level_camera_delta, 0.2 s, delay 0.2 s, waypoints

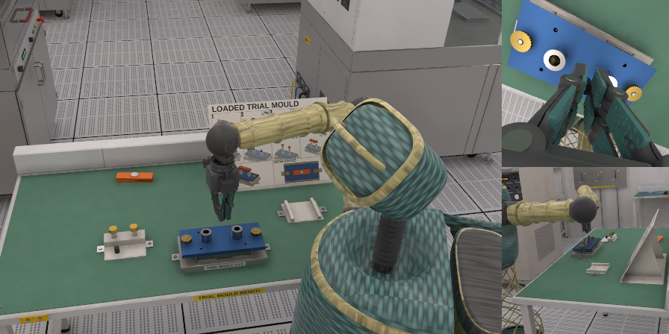R -51 967 1211, 0 100 -1, 94 0 35, 9. Base. Camera 1122, 2 56 83, 100 -3 0

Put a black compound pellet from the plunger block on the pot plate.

R538524502500516499491 B500500501
